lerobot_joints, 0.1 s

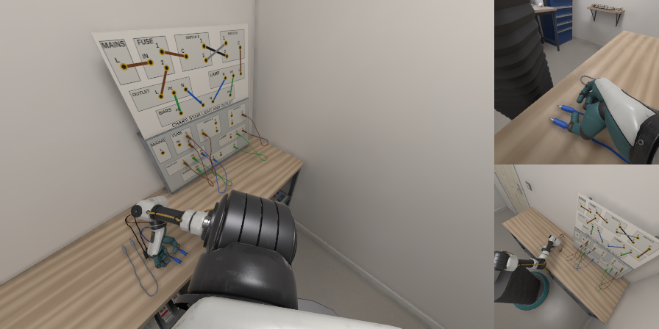R joints 15 24 72 67 -109 -62, 329 -279 18, -52 15 -84, 28 96 0, 11, tips 17 29 106, 18 65 108, 7 43 74, -10 40 66, -22 39 59. Torso joints 462. Base. Head -83 43. Camera 2 -87 750, 9 -73 -68, -99 -13 0
{"j1.pos": 15.5, "j2.pos": 24.1, "j3.pos": 72.4, "j4.pos": 67.3, "j5.pos": -108.7, "j6.pos": -62.3, "grip.pos": 11, "thumb_x.pos": 17.1, "thumb_y.pos": 28.5, "thumb_z.pos": 106.3, "index_x.pos": 17.7, "index_y.pos": 65.4, "index_z.pos": 107.6, "middle_x.pos": 6.5, "middle_y.pos": 43.4, "middle_z.pos": 73.7, "ring_x.pos": -9.7, "ring_y.pos": 40.2, "ring_z.pos": 65.8, "little_x.pos": -21.6, "little_y.pos": 39.5, "little_z.pos": 59.1, "t1.pos": 462.2, "forward.pos": 0.0, "left.pos": 0.0, "turn_left.pos": 0.0, "pan.pos": -82.6, "tilt.pos": 42.7}

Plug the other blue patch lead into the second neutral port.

{"j1.pos": 15.7, "j2.pos": 24.1, "j3.pos": 72.2, "j4.pos": 67.1, "j5.pos": -108.7, "j6.pos": -62.4, "grip.pos": 11, "thumb_x.pos": 17.1, "thumb_y.pos": 28.5, "thumb_z.pos": 106.3, "index_x.pos": 17.7, "index_y.pos": 65.2, "index_z.pos": 107.6, "middle_x.pos": 6.5, "middle_y.pos": 43.4, "middle_z.pos": 73.9, "ring_x.pos": -9.7, "ring_y.pos": 40.3, "ring_z.pos": 65.8, "little_x.pos": -21.4, "little_y.pos": 39.5, "little_z.pos": 59.2, "t1.pos": 462.2, "forward.pos": 0.0, "left.pos": -0.1, "turn_left.pos": 0.0, "pan.pos": -82.6, "tilt.pos": 42.7}
